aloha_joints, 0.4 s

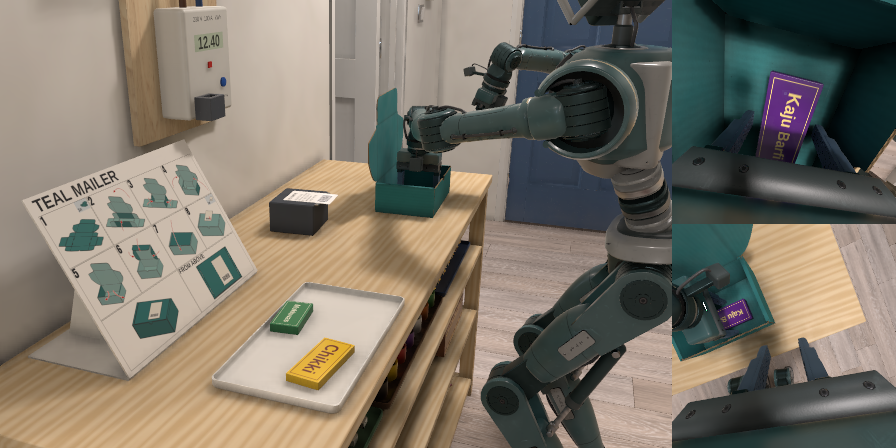R joints 89 66 -79 132 78 -89 65, 403 -241 179, 34 0 -94, 0 -100 0, 40. L joints 75 -8 -88 55 76 -85 -17, 498 -90 19, 0 0 -100, -98 -17 0, 81. Torso joints 339. Base. Camera -172 1509 556, 47 -81 -34, -87 -50 0
[1.314, -0.131, -1.532, 0.963, 1.321, -1.480, -0.295, 0.73, 1.546, 1.154, -1.386, 2.302, 1.358, -1.556, 1.133, 0.37, 0.339, 0.000, 0.000, 0.000]

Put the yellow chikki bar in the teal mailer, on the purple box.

[1.384, -0.115, -1.478, 1.019, 1.353, -1.565, -0.270, 0.73, 1.546, 1.154, -1.386, 2.302, 1.358, -1.556, 1.133, 0.37, 0.339, 0.000, 0.000, 0.000]
